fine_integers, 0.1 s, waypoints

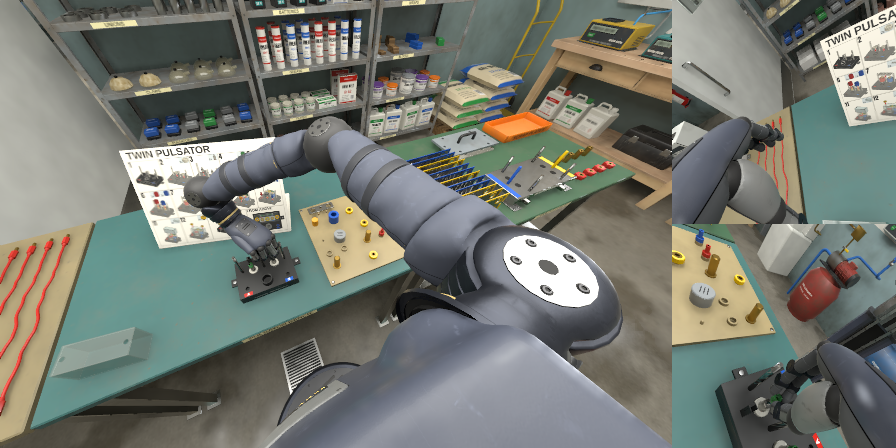R 481 -110 76, -6 -4 -100, -92 -39 7, 3, tips 15 37 125, 24 56 126, 7 54 125, -10 41 61, -21 40 55. L 574 265 348, 0 0 -100, -100 0 0, 96, tips 15 12 123, 21 -106 124, 4 -106 125, -13 -107 122, -28 -104 102. Base. Head -39 51. Camera 109 -47 607, 49 -40 -78, -63 -78 0
48069,-10990,7581,25602,-16995,-493,279,1458,3714,12466,2444,5573,12604,674,5414,12544,-1026,4095,6092,-2116,4002,5483,57355,26498,34809,22216,-22212,12,9600,1510,1201,12308,2107,-10566,12423,400,-10619,12530,-1251,-10691,12154,-2811,-10437,10222,0,0,0,-6781,8899

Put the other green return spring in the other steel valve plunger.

48069,-10990,6181,25778,-16918,-490,0,1552,4433,12299,2285,4977,12404,660,5338,12507,-949,4021,6182,-2061,4000,5458,57291,26489,34733,22217,-22211,6,9600,1510,1201,12308,2107,-10566,12423,400,-10619,12530,-1251,-10691,12154,-2811,-10437,10222,11,0,10,-6751,8892
